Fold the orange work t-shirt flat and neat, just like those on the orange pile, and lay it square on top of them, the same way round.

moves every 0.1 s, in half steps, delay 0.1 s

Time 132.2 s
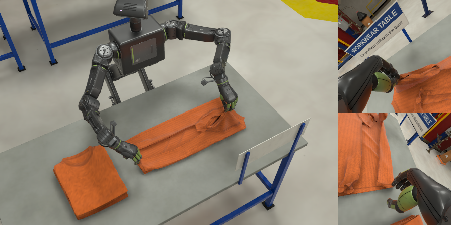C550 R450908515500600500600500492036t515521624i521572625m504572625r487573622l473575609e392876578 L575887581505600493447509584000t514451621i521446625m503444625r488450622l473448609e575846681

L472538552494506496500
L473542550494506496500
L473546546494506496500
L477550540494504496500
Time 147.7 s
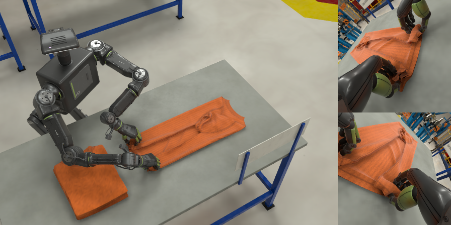C550 R472928514503600502581496558018t516537620i521568624m505572624r487571622l472573610e379891508 L447928552503600500400503508016t517462620i521433624m504429624r488429622l472427609e459865618

R500500504t500501500i500496499r500495500l500495500 Lt499505503i500500501r500505500l501505500
R502500504t500500501i500497500m500496500r500496500l500496500 L502498502r500504500l500504500
Rt500497502i500499501r500497500l500497500 L502498502t499504502m500502501r500503500l500503500
R502500504t500504500i500496500m500496500r500497500l500497500 L504498502r500503500l500503500
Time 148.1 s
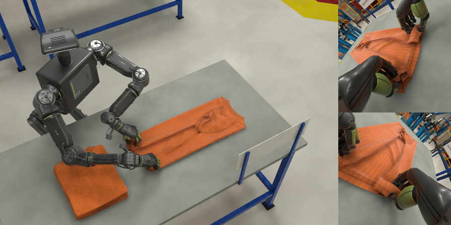C550 R472928514503600502581496558013t516537621i521564624m504567624r487565622l472567610e380891508 L448927552503600500400503508015t516465622i521436624m504433624r488436622l472434609e459865618

Rt500504499m500496500r500497500l500497500 Lt500503501
R502500504t501509497i500494498m500495499r500497500l500497500 L502500504t500497499i500503500m500503499r500502500l500502500
Rt501506498i500495499r500497500 L504500504
R502500504t501510497i499493499m500495499l500498500 Lt501490497i500506499m500504499r500502500l500501500
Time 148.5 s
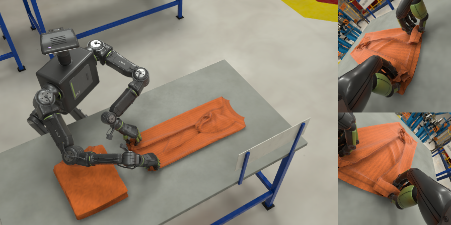C550 R473928515503600502581496558009t516539622i521561624m504564624r487562622l472563610e380891508 L449927552503600500400503508013t516465623i521438624m504436625r488439622l472437609e460865618

Rt501511496i499493498m500495499 L502498502t501486495i500508498m500504499l500501500
R502500504t501512496m500495499r500498499l501498500 L502498502t501487496i500507498m500504499l500502500
R502500504i500493498m500495499r500497499 L504498502t501491497i500506498m500504499r500502500l500502500
R502500504t502511496 Lt501492497l500502500
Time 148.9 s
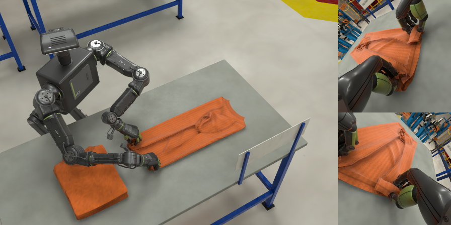C550 R473928515503600502581496558006t515540621i520559624m504562624r487560622l472561610e381890509 L449927552503600500400503508001t516457620i521442624m504440624r488441622l472439609e460865618

R502500504t502512496i500492498m500495499l500499500 L502498502t501491497i499507498m500503500r500502500l500502500
R502500504r500498500l500498500 L502498502r500502500l500502500
R502500506t501513495i499491497m500495499 L504498502i499508498m500503500
Rl500498500 Lt501490496i500509497m500503499r500502500l500502500
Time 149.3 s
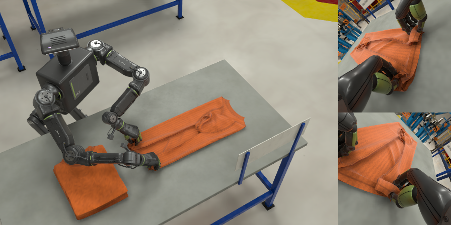C550 R474928515503600502581496558004t516541622i521559625m504560624r487557621l473560610e381890509 L450927552503600500400503508000t516456621i521442624m504442624r488443622l472441609e460865619

R502500506r500499500 L502500502t501489496m501504499
Rm500495498 L502500502i500510497r500502500l500502500
Rt502514495i500490497
Rr500499500 Lt501488495
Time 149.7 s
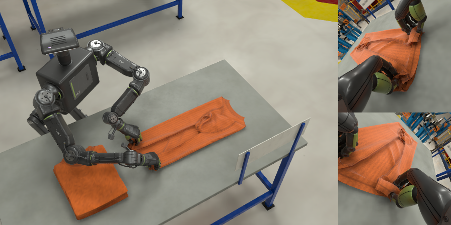C550 R474928515503600502581496558004t515541622i520559624m504559624r487556621l473558610e382890509 L451927552503600500400503508000t516456622i521442625m505444624r488445622l472444609e460865619

Rl500499500 Li499510497m500504499r500501499l500501500
Rm500495498r500498500
Rt502515494 Lr500501500
Ri500489496 Lt501486494i499511496r500501500l501501500
Lm500504498
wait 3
L500498502
R500494504 L500492502
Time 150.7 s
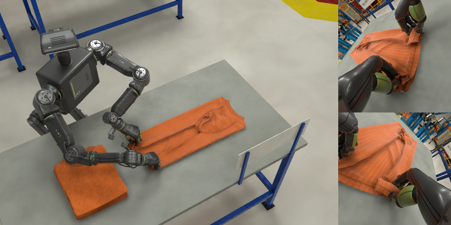C550 R474928515503600502581496558004t516541622i521559625m504559624r487555622l473557610e382890509 L451927551503600500400503508000t516457622i521443625m504445624r488447621l473446609e460865619

R502484504500502500500 L500484504500498500500
R504468504500504500500 L502468506500496500500
R504452506498504502500l500499500 L505454508500494502500
R507442508498504502500 L505446510498492502500
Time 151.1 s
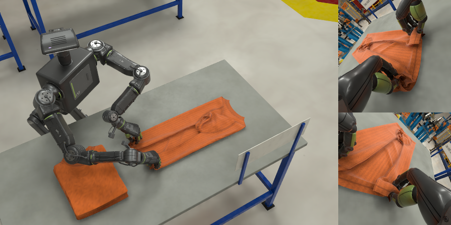C550 R475923516503600502582497556003t516541622i521559625m504559624r487554622l472557610e382889509 L451923552503600500400503506000t516456622i521443625m504445624r488447621l473446609e461863619

R511442511498504502500 L507446514500492502500e506454506
R513444511498506502500e512480505 L511446513500494502500e507438508
R515446511e522474502 L515448515500494502500e507440510
R517454513500504502500 L513454517500492502500e505460512
